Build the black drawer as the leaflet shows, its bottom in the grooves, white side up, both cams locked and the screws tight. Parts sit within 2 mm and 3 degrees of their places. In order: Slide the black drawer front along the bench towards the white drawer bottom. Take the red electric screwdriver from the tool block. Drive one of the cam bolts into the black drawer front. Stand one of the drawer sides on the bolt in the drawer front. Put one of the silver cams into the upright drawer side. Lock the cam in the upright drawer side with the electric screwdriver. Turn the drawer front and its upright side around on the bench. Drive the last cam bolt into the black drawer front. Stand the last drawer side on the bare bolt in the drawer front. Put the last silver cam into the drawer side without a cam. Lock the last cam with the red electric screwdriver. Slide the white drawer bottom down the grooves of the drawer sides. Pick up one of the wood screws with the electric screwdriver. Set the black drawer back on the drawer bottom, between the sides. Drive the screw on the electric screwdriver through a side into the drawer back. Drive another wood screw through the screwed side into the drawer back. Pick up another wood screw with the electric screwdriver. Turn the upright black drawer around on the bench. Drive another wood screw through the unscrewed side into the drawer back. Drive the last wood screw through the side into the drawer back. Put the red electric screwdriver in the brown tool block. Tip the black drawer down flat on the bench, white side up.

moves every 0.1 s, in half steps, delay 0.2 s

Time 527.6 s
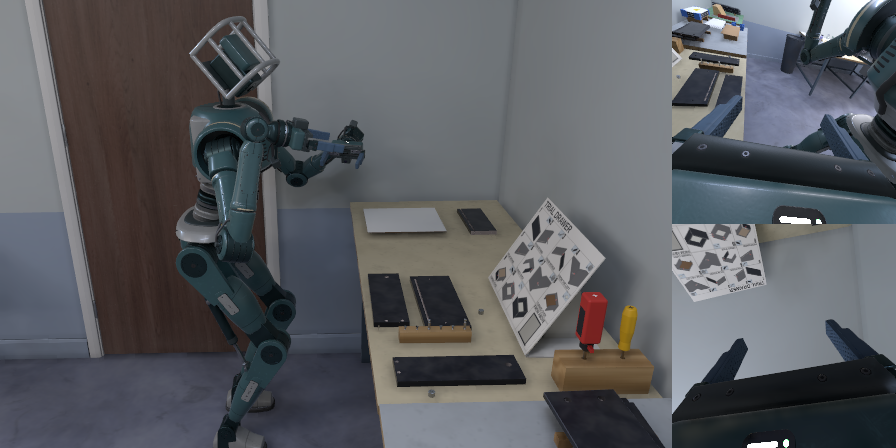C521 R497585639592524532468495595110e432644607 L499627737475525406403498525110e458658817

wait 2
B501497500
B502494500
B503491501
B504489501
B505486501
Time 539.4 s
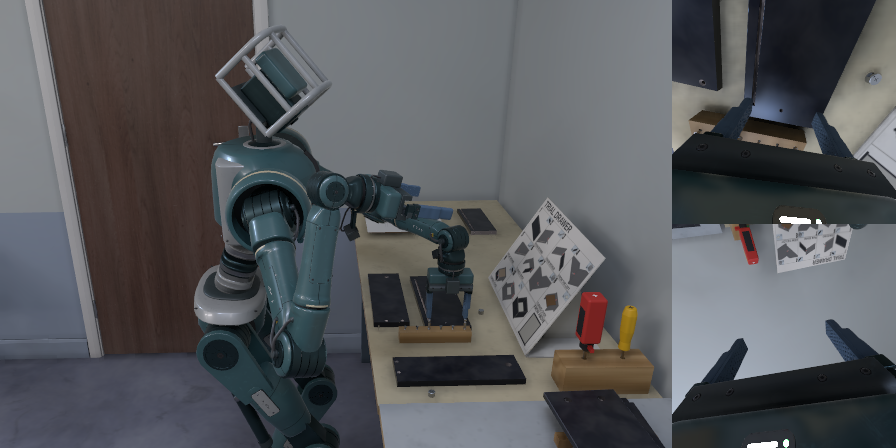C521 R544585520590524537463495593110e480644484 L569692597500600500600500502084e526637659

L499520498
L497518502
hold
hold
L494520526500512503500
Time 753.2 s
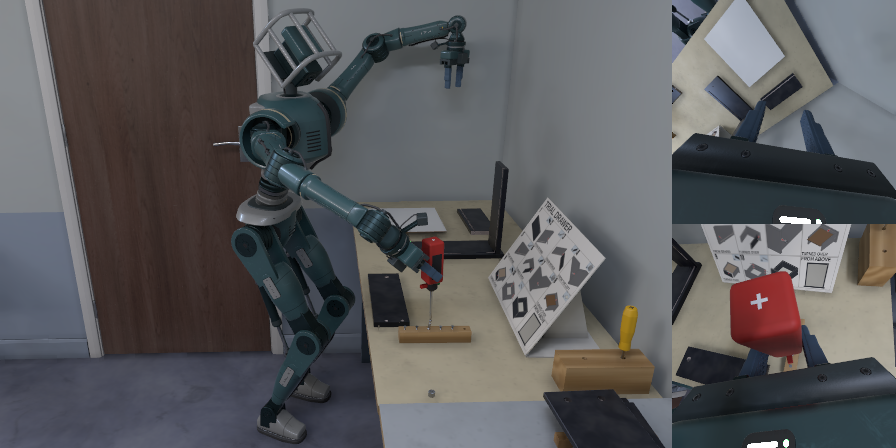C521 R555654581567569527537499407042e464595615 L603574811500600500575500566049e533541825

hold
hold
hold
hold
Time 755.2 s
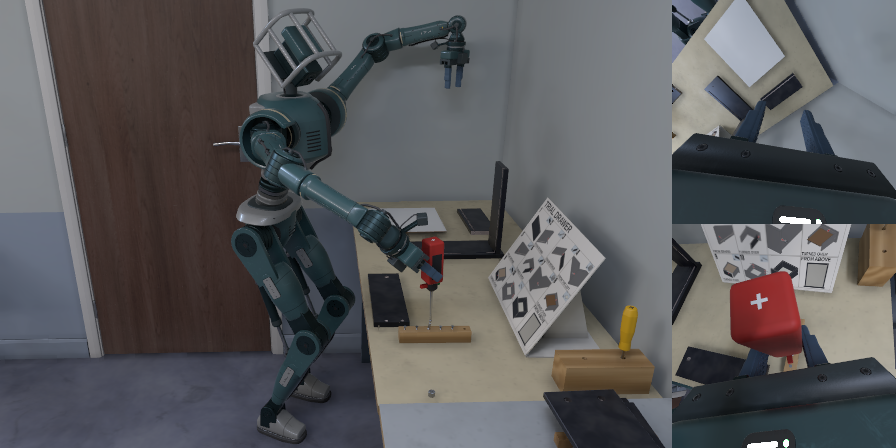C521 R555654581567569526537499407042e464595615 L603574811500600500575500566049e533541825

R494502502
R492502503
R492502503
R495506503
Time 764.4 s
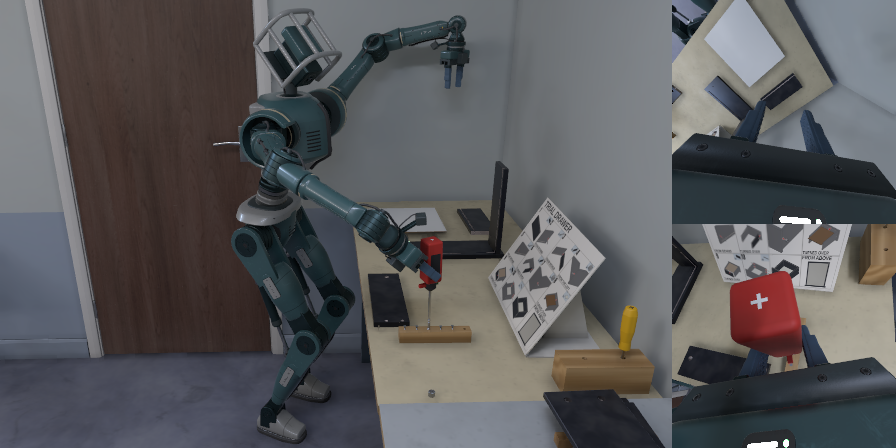C521 R554654581567569527537500407042e463595614 L603574811500600500575500566049e533541825

hold
hold
hold
hold
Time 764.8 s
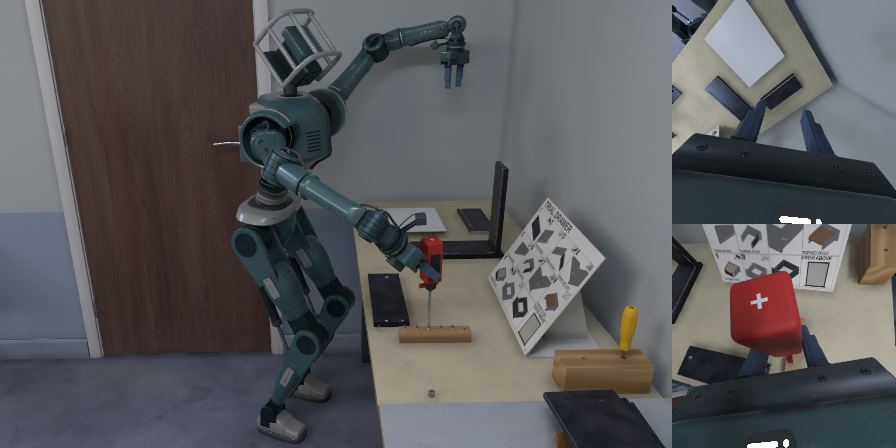C521 R554654581567569527537500407042e463595614 L603574811500600500575500566049e533541825

hold
hold
hold
hold
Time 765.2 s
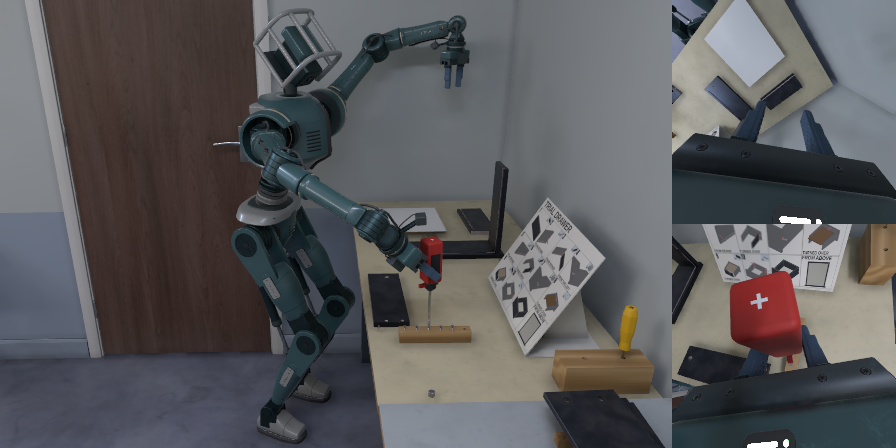C521 R554654581567569527537500407042e463595614 L603574811500600500575500566049e533541825

hold
hold
hold
hold
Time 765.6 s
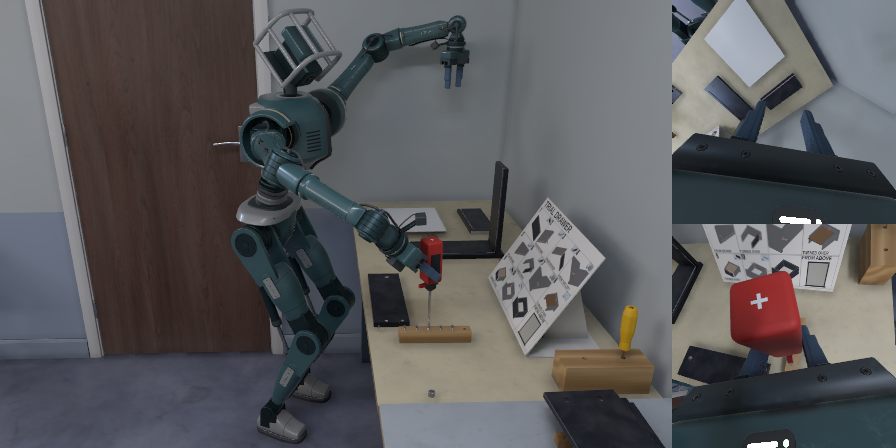C521 R554654581567569527537500407042e463595614 L603574811500600500575500566049e533541825

hold
hold
hold
hold
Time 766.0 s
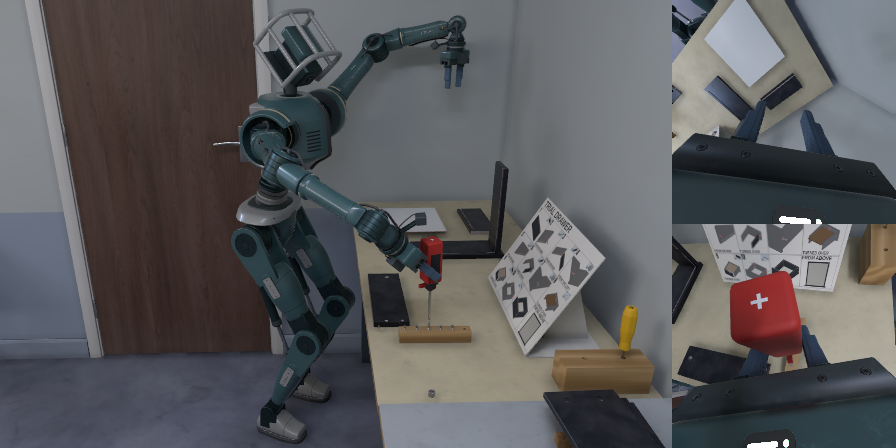C521 R554654581567569527537500407042e463595614 L603574811500600500575500566049e533541825

hold
hold
hold
hold
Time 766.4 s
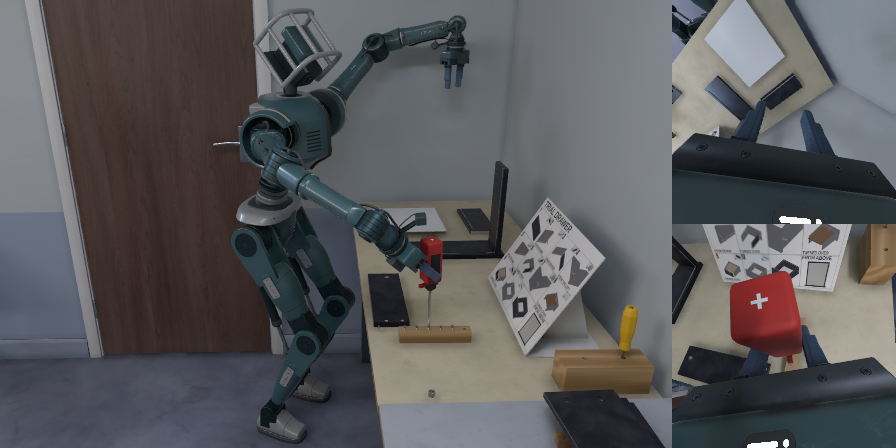C521 R554654581567569527537500407042e463595614 L603574811500600500575500566049e533541825

hold
hold
hold
hold
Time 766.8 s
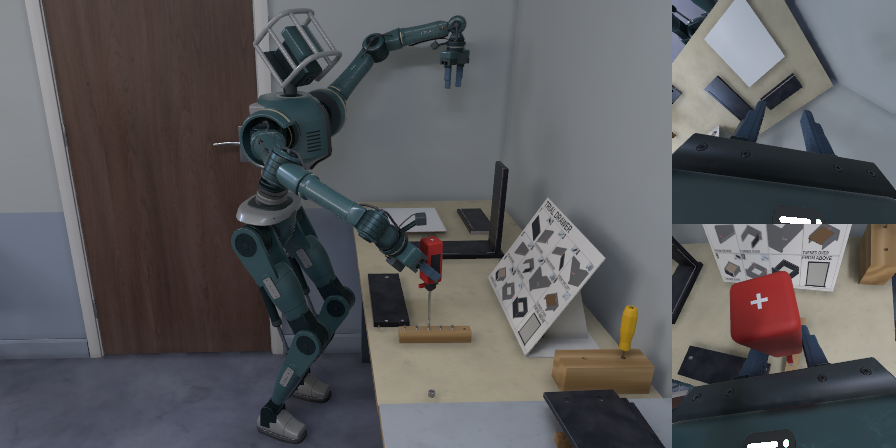C521 R554654581567569527537500407042e463595614 L603574811500600500575500566049e533541825

hold
hold
hold
hold
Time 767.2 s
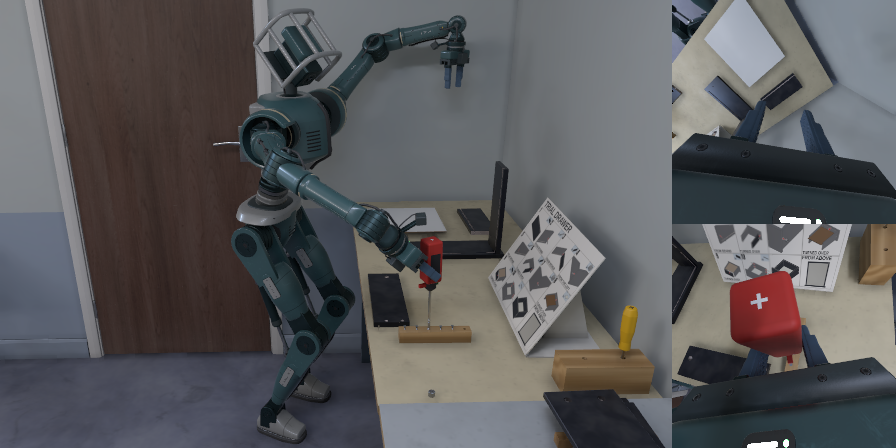C521 R554654581567569527537500407042e463595614 L603574811500600500575500566049e533541825

R500508500
hold
R500496500
R500484500
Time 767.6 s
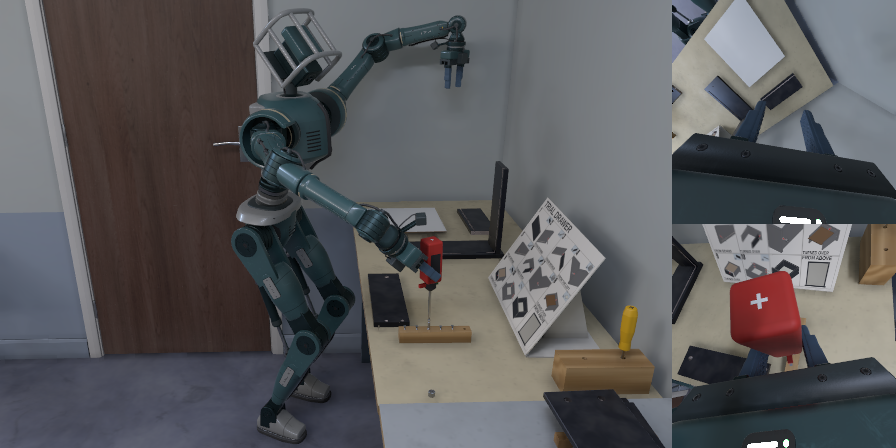C521 R554654581567569527537500407042e463595614 L603574812500600500575500566049e533541825

R500472500
R500464500
R500460500
R500456500
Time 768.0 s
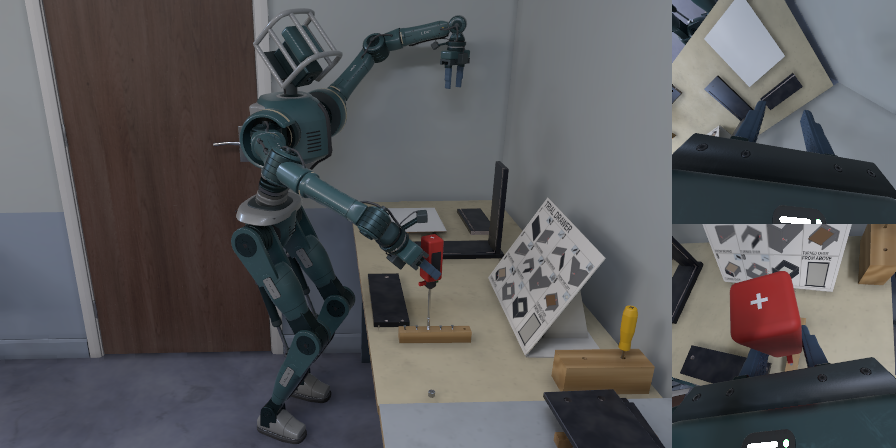C521 R554650581566570527537500407042e462593614 L603574811500600500575500566049e533541825

R500448500
R500442500
R500456503
R500476503
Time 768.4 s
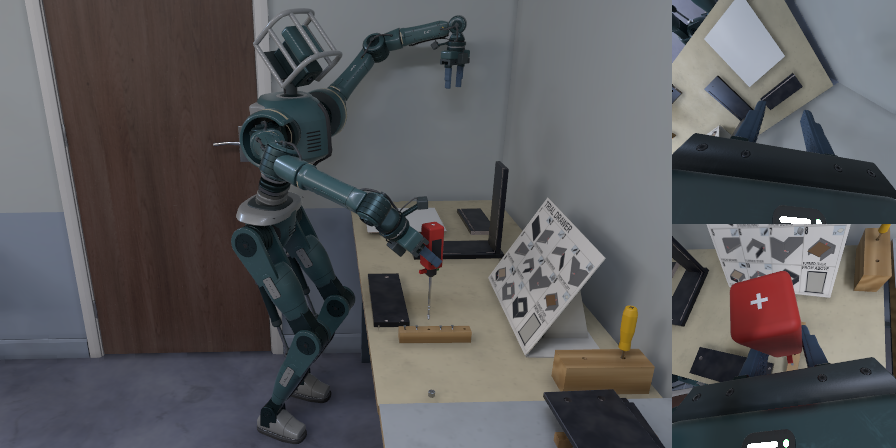C521 R554641581566570527537500407042e461589614 L603574811500600500575500566049e533541825

R500492500
hold
hold
hold
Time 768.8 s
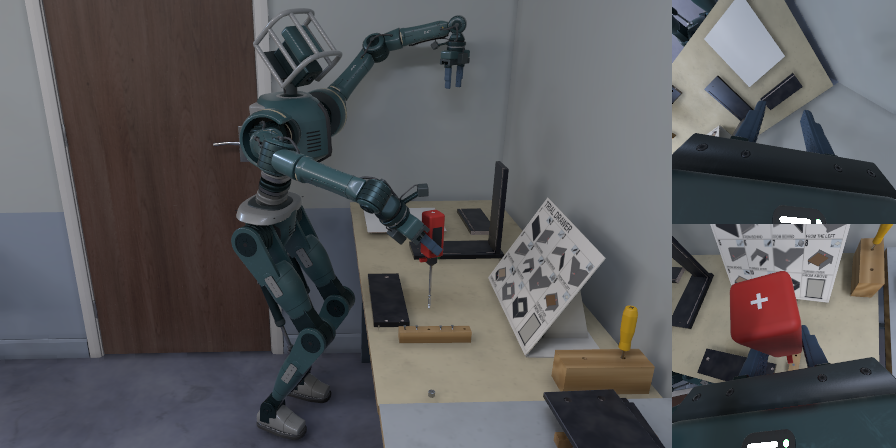C521 R554636581566570527537500407042e460587614 L603574811500600500575500566049e533541825

hold
B501497500
B503491500
B506484500
B508478500
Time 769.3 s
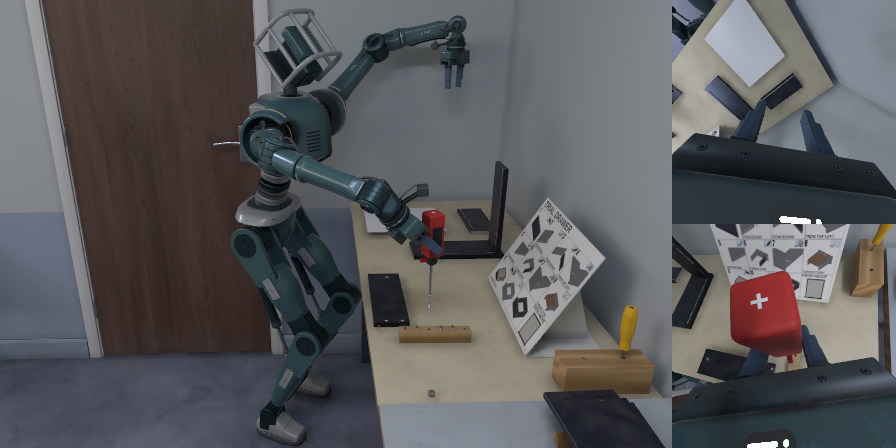C521 R554636580566570526537500407042e460587612 L603574810500600500575500566049e533541824

B509473500
B510469500
B512467500
B513465500
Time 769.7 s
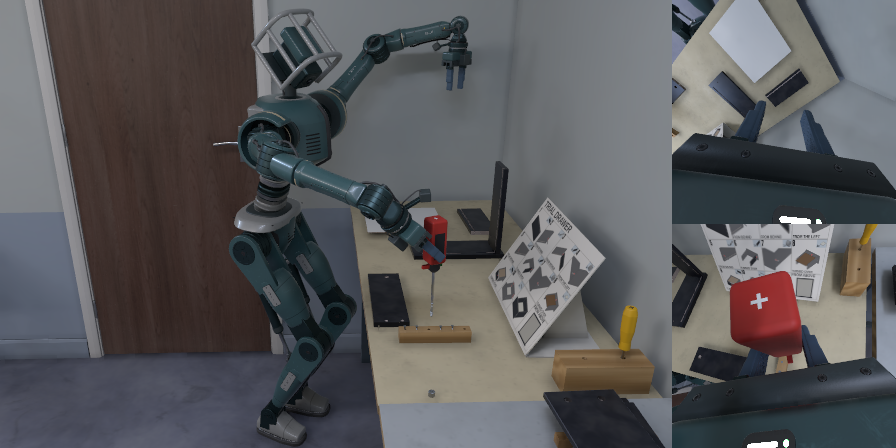C521 R554637568566570527537500407042e460587601 L602574798500600500575500566049e533541812

B513465501
B512465501
B511467500
B510471500
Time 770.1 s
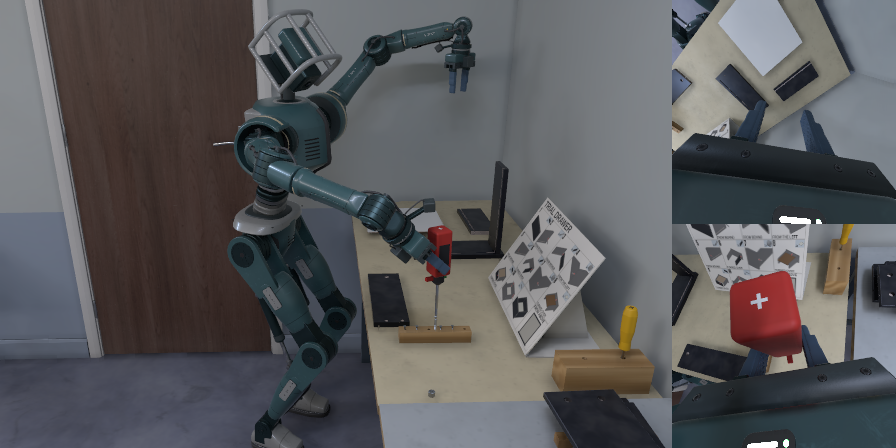C521 R554637552566570527537500407042e460587585 L602574782500600500575500566049e532541796

B509475500
B507480500
B505486500
B503493500
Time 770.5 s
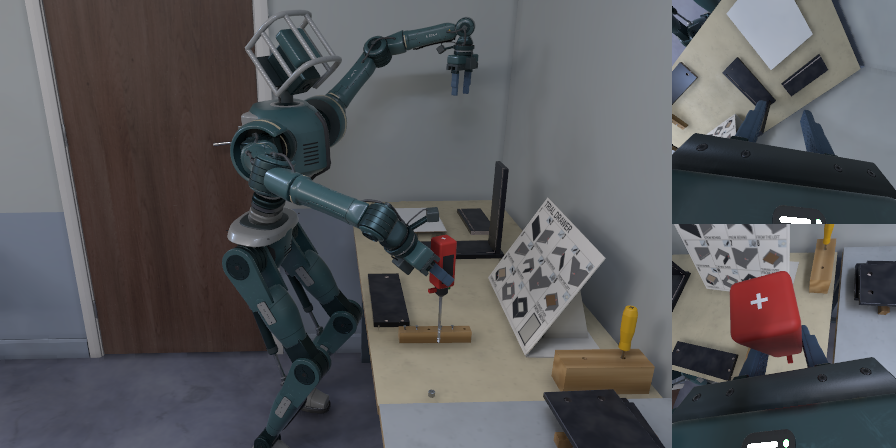C521 R554637540566570527537500407042e460588573 L602574771500600500575500566049e532541785

hold
hold
hold
hold
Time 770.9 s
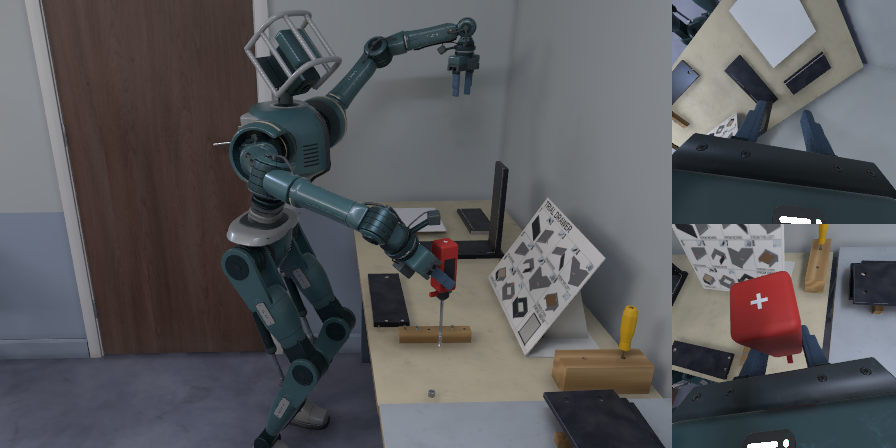C521 R554637539566570527537500407042e460588572 L602574769500600500575500566049e532541783

hold
hold
hold
R534484530500494490500 L512502504487498492515
R568468562499488478500 L525504507474496484520
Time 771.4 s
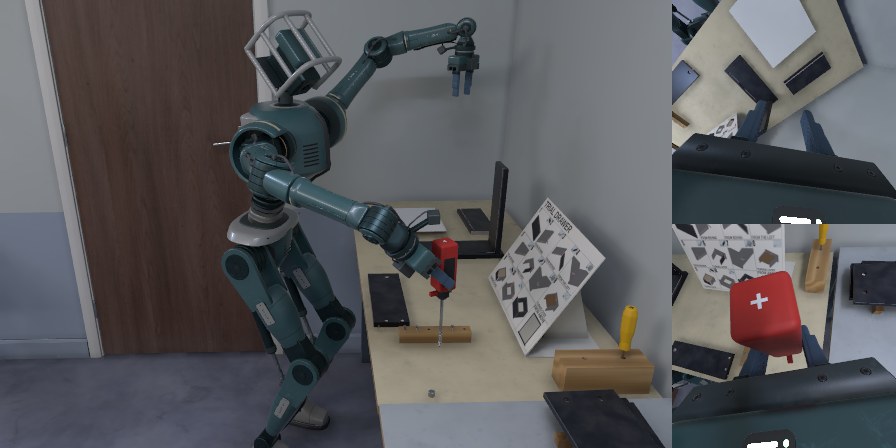C521 R554637539566570527537500407042e460587572 L602574769500600500575500566049e532541783

R585460582499484474500 L531506512466494480500
R581460580500486476500 L531506512466494480500
R577462581503488476500 L530500508468492479500
R574462580503488476500 L530498508469492480500
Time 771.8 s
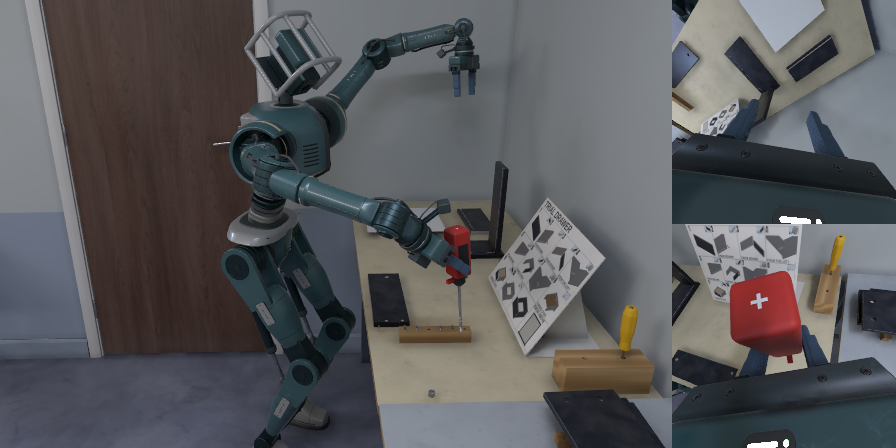C521 R567631551573560533545494411042e465588573 L607575771511598482573504568069e530545792

R570464585503488476500 L530498511469492480500
R566462590503490476500 L531496512469490480500
R560464592505492479500 L529494514469488480500
R559464593505492479500 L528492515469488480500
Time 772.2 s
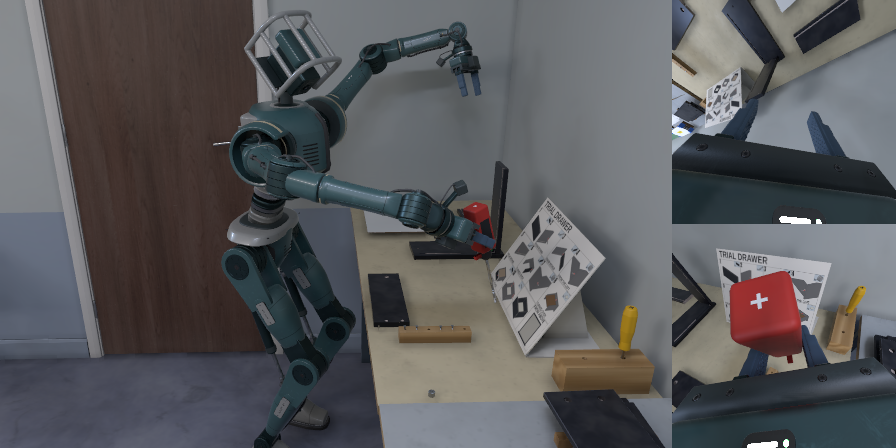C521 R583624569579547540551487415042e471589575 L614575772527588462570509571069e528550801

R555468596505492482500 L529490516469488480500
R549470597506492484500e538500515 L529492521468486483500
R546472600507494485500 L528490522468486483500
R542474605507494485500 L527488525468484483500
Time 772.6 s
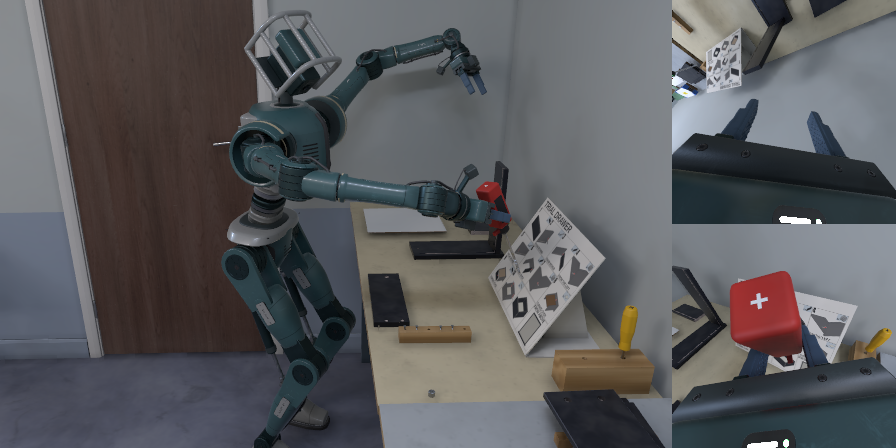C521 R596617589582534546554483418042e478590577 L620574775542573446565516574069e526557809

R538480606506496488500 L527488525468484483500
R533484606507496490500 L527490528470482485500
R527488608508496494500 L526492530471482486500
R521492610506496498500 L524492534471482486500
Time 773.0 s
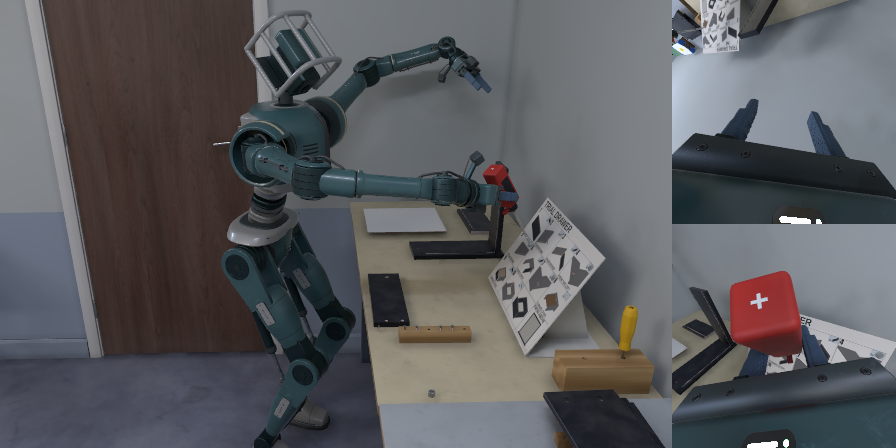C521 R605612611583524551555481419042e486592582 L626571780557553437559527576069e523565815

R515498612504496499500 L523494535469480488500
R509504614503498500500 L524496537469480488500
R501512612503498505500 L523500540470478489500
R496516613501496509500 L522502541471478491500
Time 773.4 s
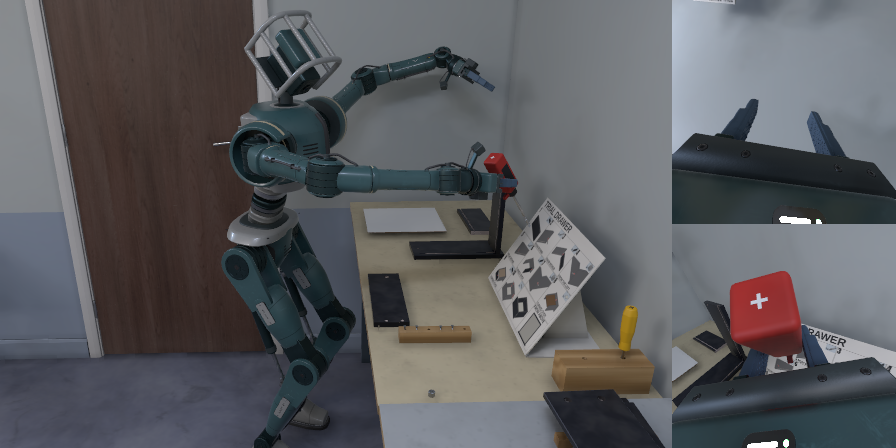C521 R610611635582520554557484420042e493591587 L631570788570533436552538577069e521574820

R488522611500494510500 L521504544470478492500
R481526609498494511500 L521508544470478492500
R473534607496494515500 L520514545469478495500
R466536605494494516500 L518516546470478496500
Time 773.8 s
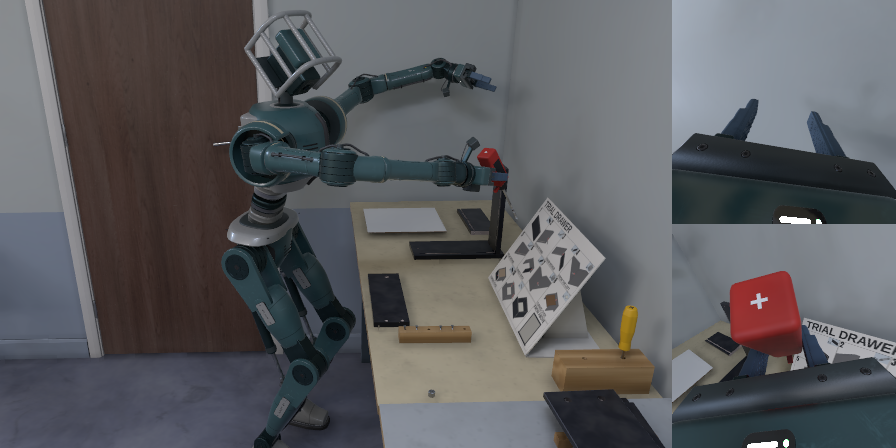C521 R608616659579524556560488421042e501585595 L636571796581515443542552574069e519582823

R457540602493492517500 L518522546469476498500
R452540595490490517500 L517528545470476499500
R444542591488488518500 L516532543470476502500
R437546588489486520500 L514536544471476504500
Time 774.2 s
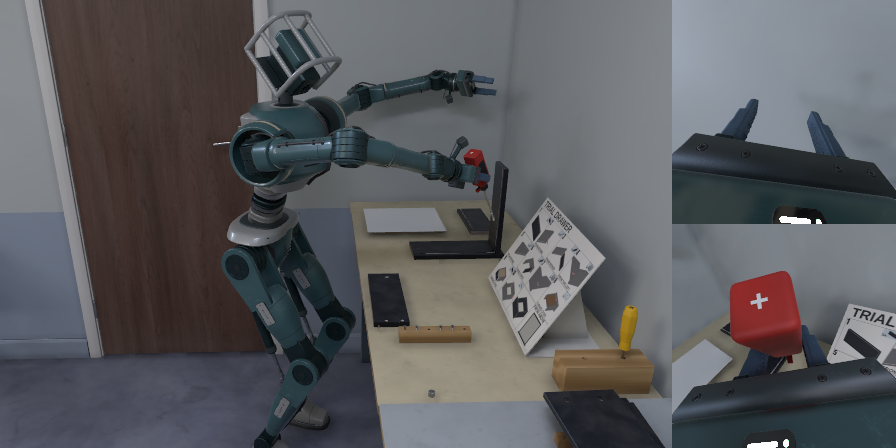C521 R601624681572536559565492425042e507575606 L640575806590501456532567567069e517589825

R431546586488486521500 L513544542471476504500
R426544579485484520500 L512548538472478505500
R418546575484482519500 L511554534471478508500
R418544565484482519500 L510554527471480508500
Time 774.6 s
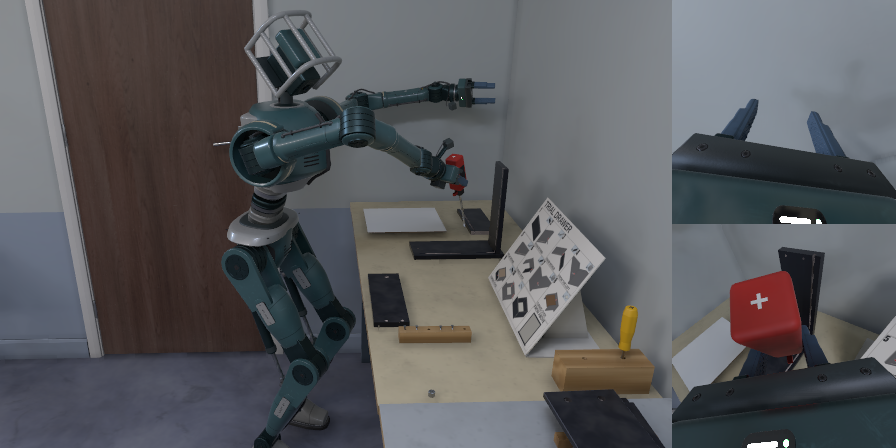C521 R587633699560551561573495432042e511565620 L643584815596496473519581555069e516594826

R431534548487486516500 L507548520477484509500
R448522534491490511500 L503538515483488507500
R458518527493490510500 L502532510487490506500
R460518526494490509500 L502530510489490505500
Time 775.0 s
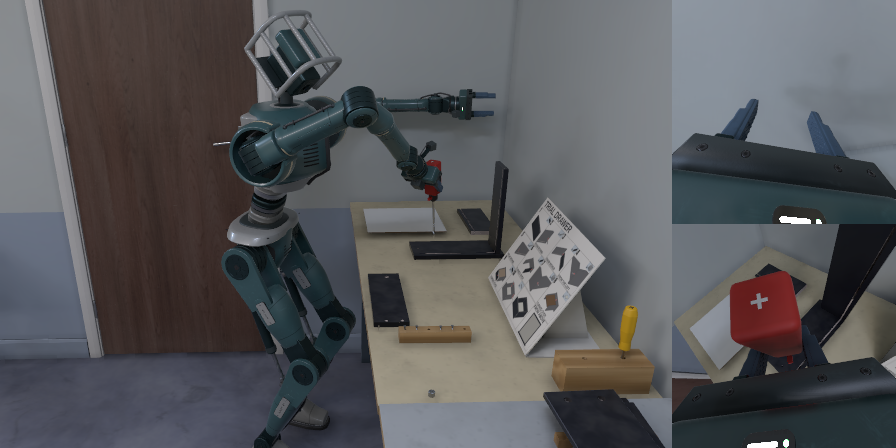C521 R572642712546565561581498441042e511558633 L645594820599498486508591540069e516596826

R468514520495492506500e499496513 L504538512486490508500e503516498
R483504510e503490515 L504556509478486511500e504540495
L504580502470482516500e506568491
L504606492466482524500e507584485
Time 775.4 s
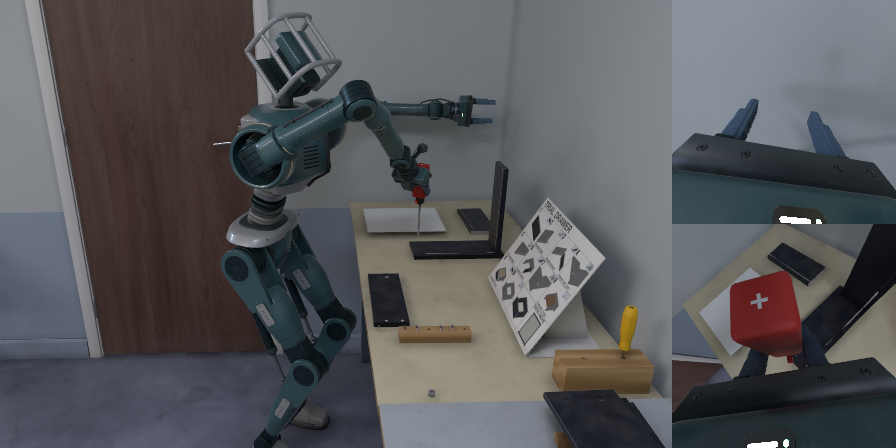C521 R565645716539569561584500446042e511556638 L646600823600501493501595533069e515599826

L502598486470486524500e507574483
R499498498500500500500 L497586485473486521500e507558483
L493588476475486523500e506552481
R500498500 L491588470473488524500
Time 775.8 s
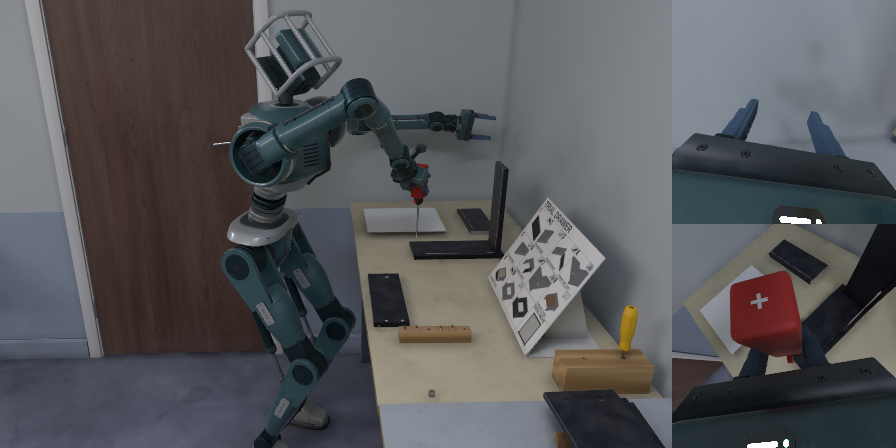C521 R564645716538570560584500446042e511556638 L647620821599516503484598509069e517615822

L490588461474490526500
L487588450475492527500
L483588441476494529500
L481584438476496529500e510524483
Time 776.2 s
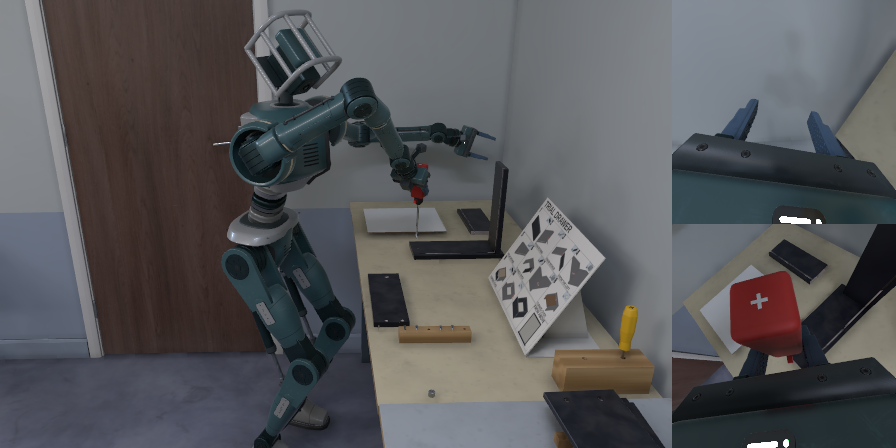C521 R564645716538570560584500446042e511556638 L645639813594535506466593489069e519625818

L476582428476500529500
L473576421478502531500
L468572413479504532500
L464566408479506532500
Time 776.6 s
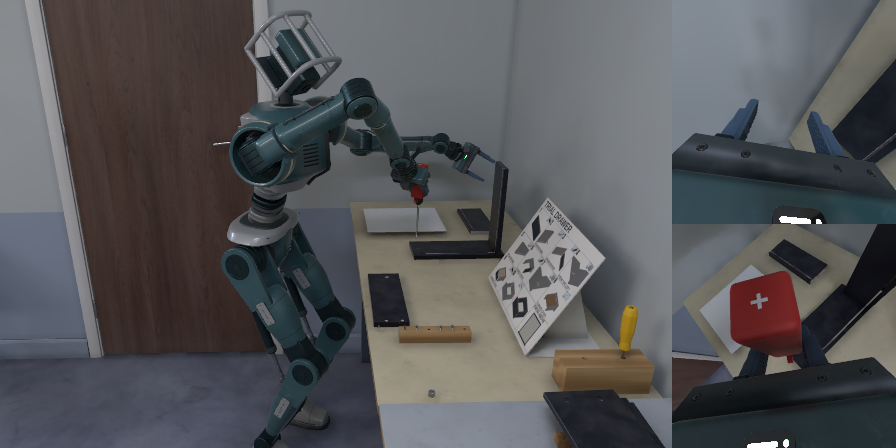C521 R564645716538570560584500446042e511556638 L641657799584554500448581473069e521630814

L462562404479508532500
L458554402481508533500
L454548400483512532500e515516477
L449538396483514532500
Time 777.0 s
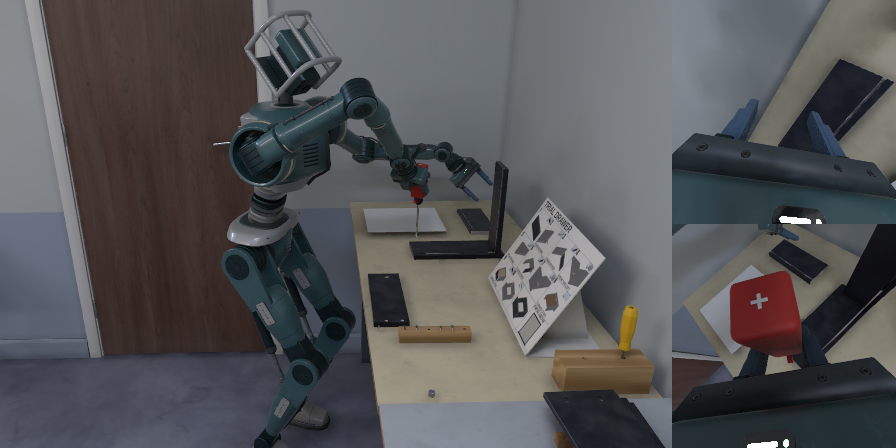C521 R564645716538570560584500446042e511556638 L633670779569572487429561465069e524636808

L448532399485516530500
L445528397485518530500
L442522397486520529500
L437514400488520528500
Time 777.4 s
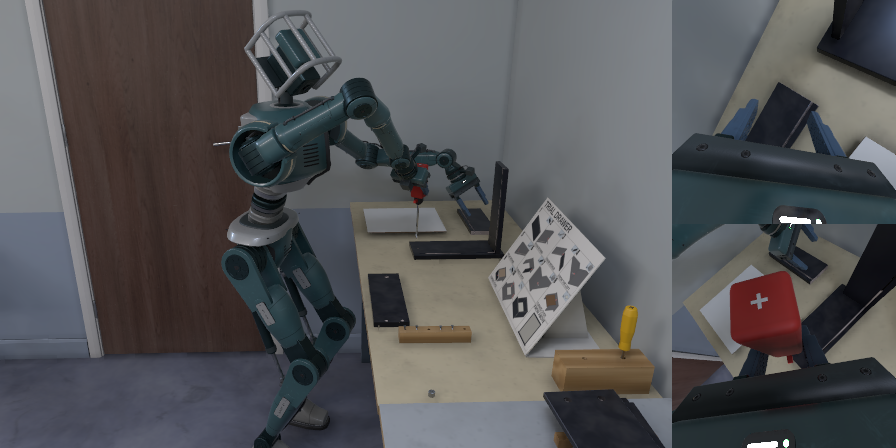C521 R564645716538570560584500446042e511556638 L622679757548583472414539468069e527640802

L434506402488522528500
L430500405488524528500
L433496408488526525500
L431496409490526527500e519508465
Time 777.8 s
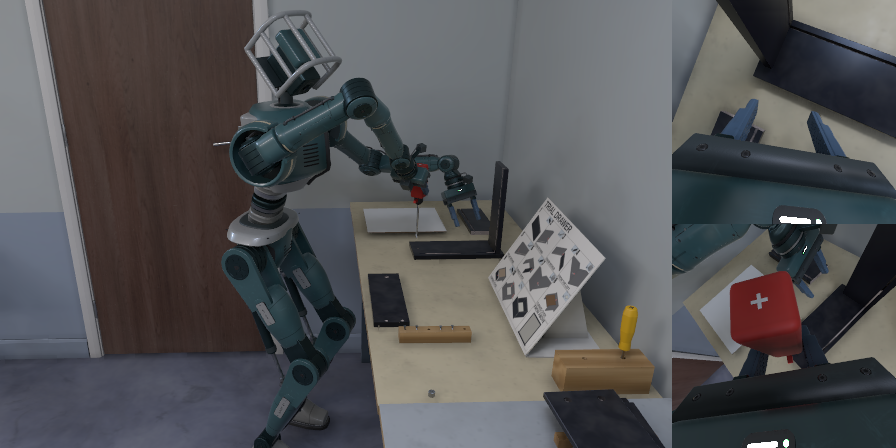C521 R564645716538570560584500446042e511556638 L609681735525587458404518479069e530643795

L444494427492520520500
L470496460495512511500
L489500488
hold
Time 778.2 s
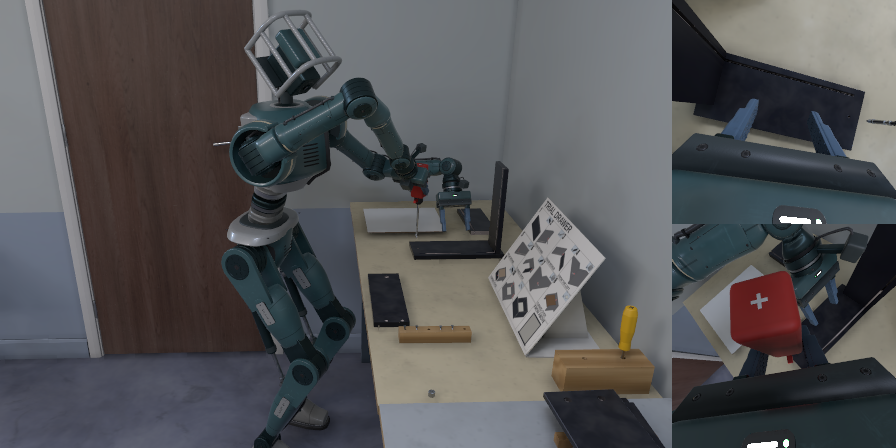C521 R564645716538570560584500446042e511556638 L596680718503587450400501495069e533645789

hold
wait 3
R501498502
hold
hold
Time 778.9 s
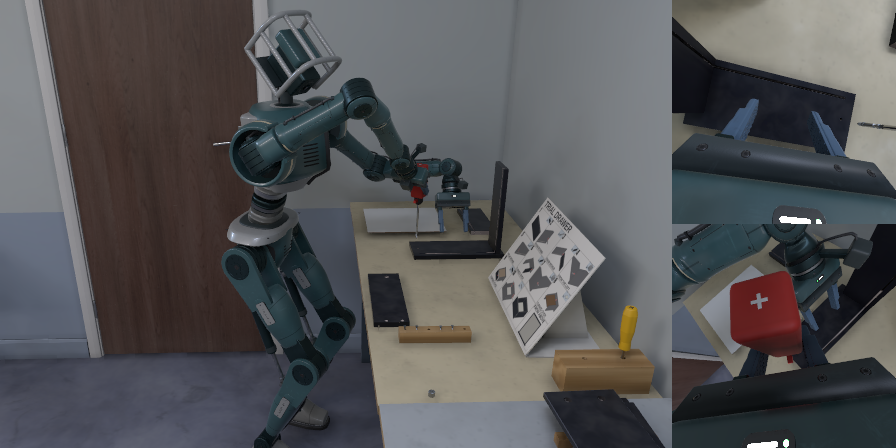C521 R564645716538570560584500446042e511556638 L596680718502586450400500496069e533645789

hold
R505512497 L499524496
R511526495 L500548493
R511530495 L499558491501502502500
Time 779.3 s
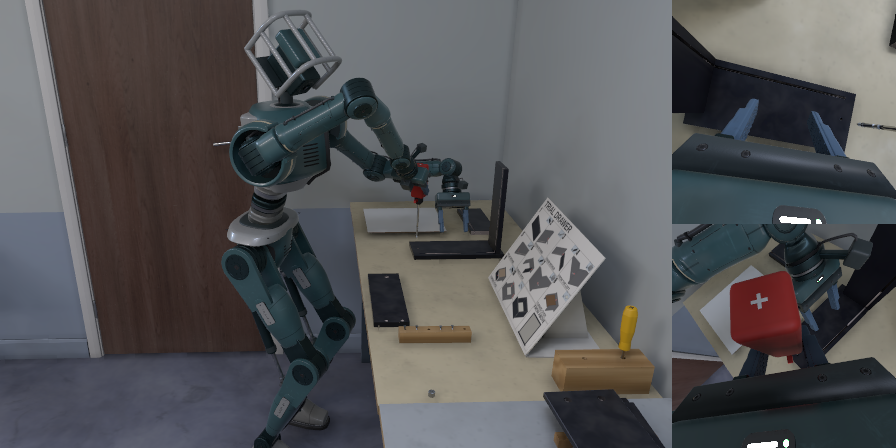C521 R565645717538570560584500446042e512557638 L596680718503586450400501496069e533645789

R505522497 L500550493
R499512498 L499542496
L499534498
L498532501
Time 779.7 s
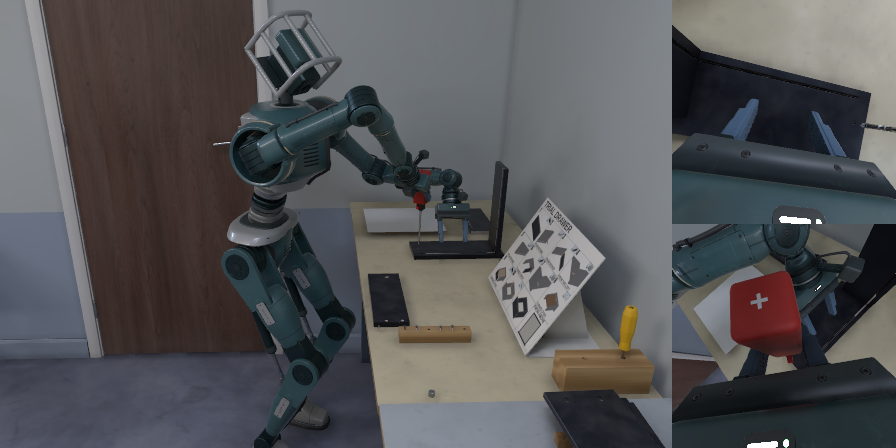C521 R566651716538570560584500446042e514562637 L596692716501587450400500497069e531648786

L497540502
R503502500501500502500 L497544502
R506502501
L497544502504500502500
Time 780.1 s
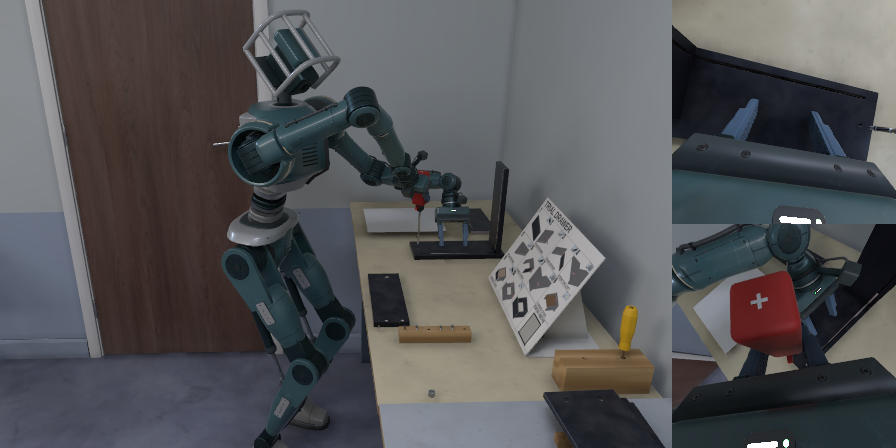C521 R566651716538570560584500446042e514562637 L596692716502586449400501497069e531649785

hold
hold
hold
hold
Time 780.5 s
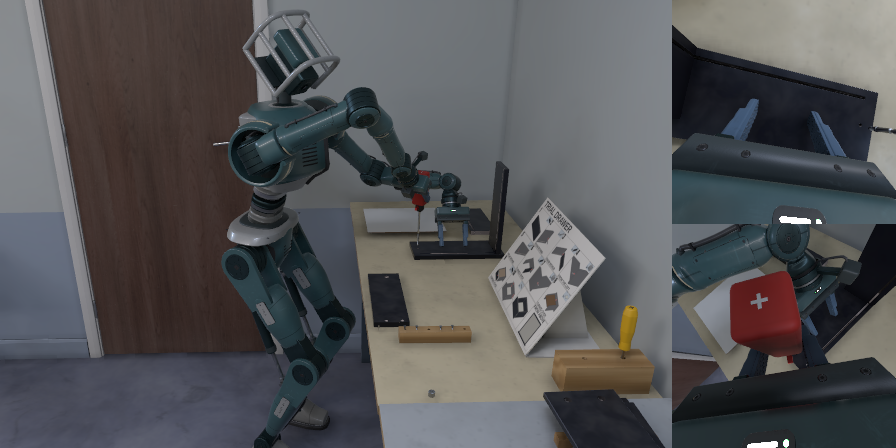C521 R566651716538570561584500446042e514562637 L596692716502585448400501497069e531649786

R509502499
R512502499
hold
R507502500
hold
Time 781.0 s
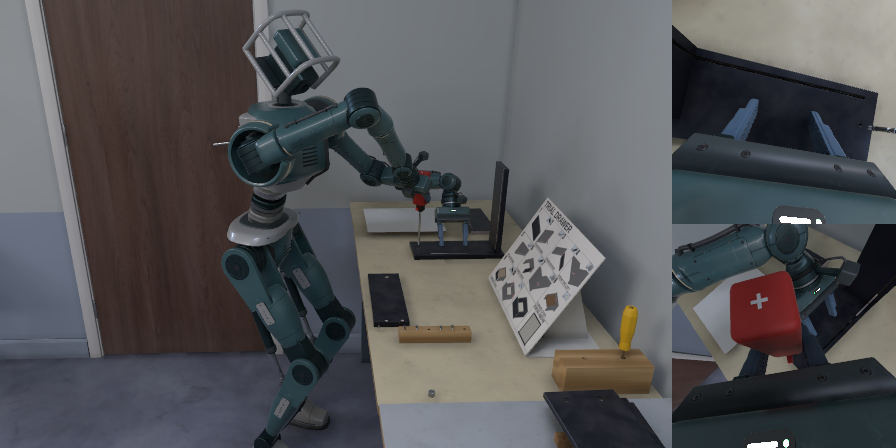C521 R566651716538570561584500446042e514562637 L596692716502585448400501497069e531649786

hold
R505500497
R505498494
R505498494
hold
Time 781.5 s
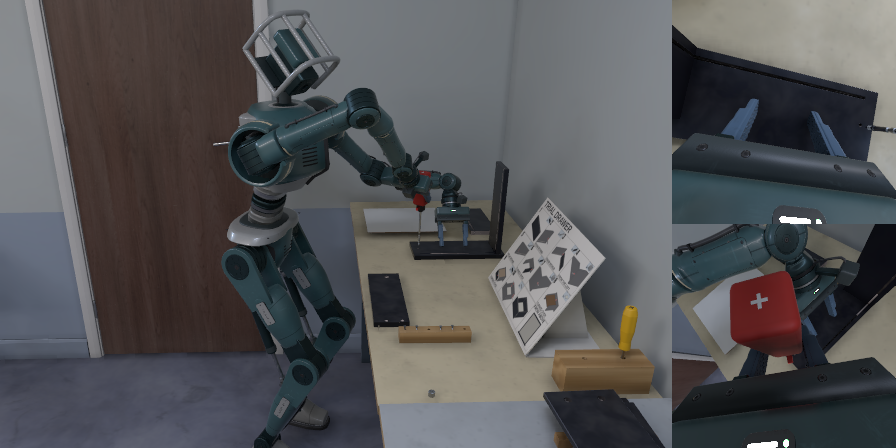C521 R566651715538570561584500446042e514562637 L596692716502585448400501497069e531649786

hold
hold
R506512501
R504520502
R504522499
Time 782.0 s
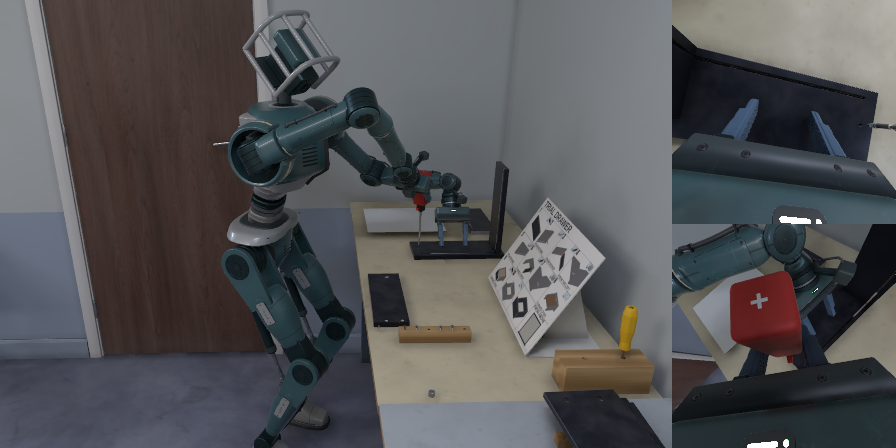C521 R566651715538570561584500446042e514562637 L596692716502585448400501497069e531649786

R504518499
R506514498
R504512499
R504508499
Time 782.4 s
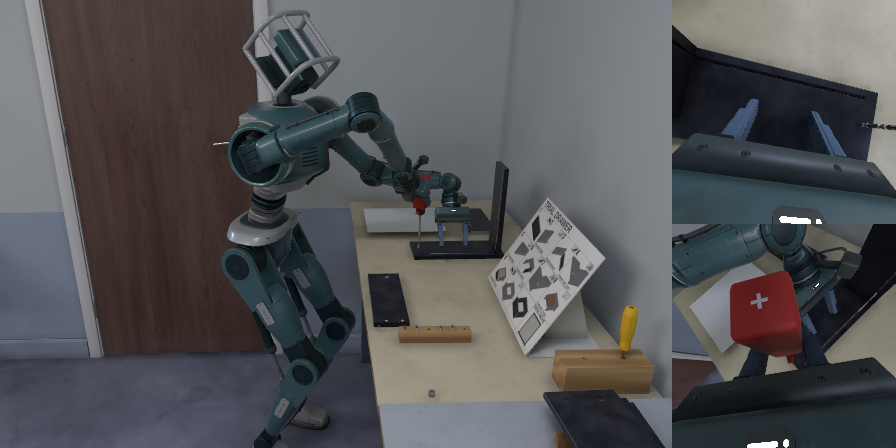C521 R566655715538570561584500446042e516566636 L596692716502585448400501497069e531649786

hold
hold
hold
hold
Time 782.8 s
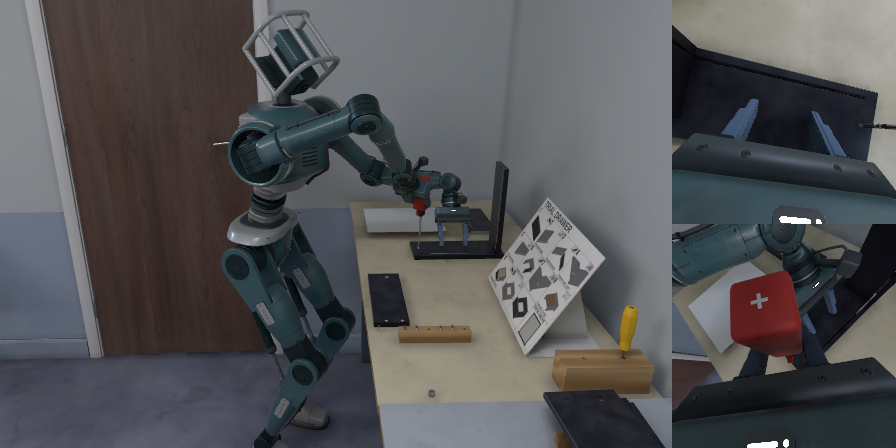C521 R566655715539569561584500446042e516566636 L596692716503585448400501497069e531649786

hold
hold
R507510500
R507512500
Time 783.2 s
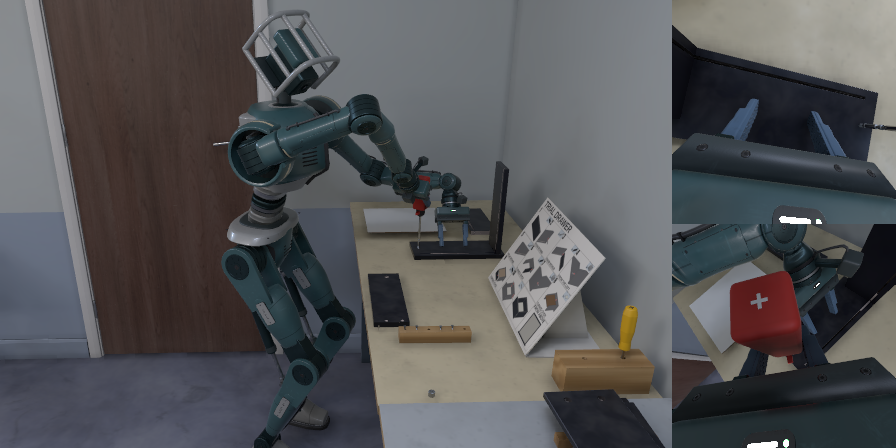C521 R566655715538569561585500447042e516566636 L596692716503585448400501497069e531649786

R504512499
hold
R504514499
hold
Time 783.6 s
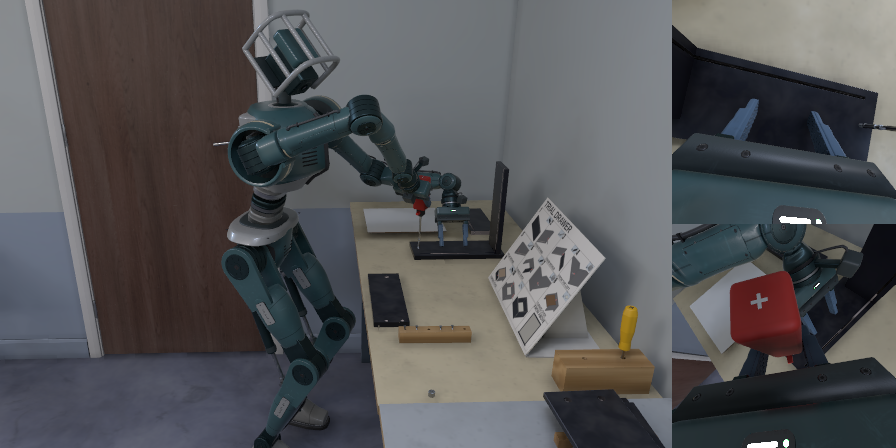C521 R566655715538569561585501447042e516566635 L596692716503585448400501497069e531649785

hold
R504514499
hold
hold
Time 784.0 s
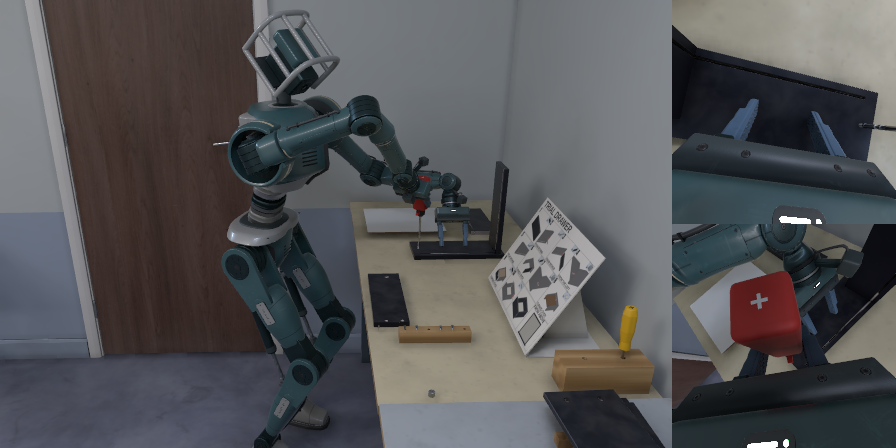C521 R566655715538569561585501447042e516567635 L596692716503585448400501497069e531649785

hold
R506514501
hold
R506516498
